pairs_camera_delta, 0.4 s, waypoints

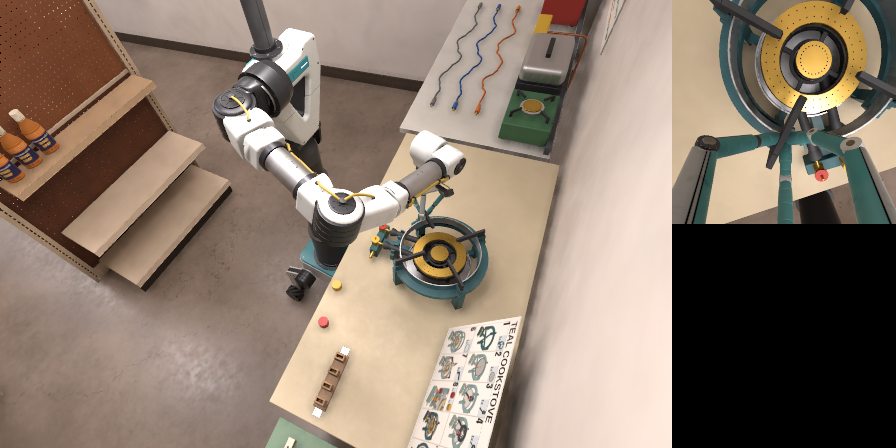R 284 -34 1256, 15 56 81, -96 27 -1, 3, tips 0 -12 199, 8 3 198, -2 3 199. Base. Camera 1222, -14 -56 -82

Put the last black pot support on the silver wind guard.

position x=+1 y=+3 z=+5 rotation rx=-0.1 ry=+0.1 rz=-0.1 grip=+2 thumb thumb_x=-1 thumb_y=+18 thumb_z=-7 index index_x=-6 index_y=-10 index_z=-4 middle middle_x=+9 middle_y=-17 middle_z=-6 | base forward=+0 left=+0 turn_left=+0.0
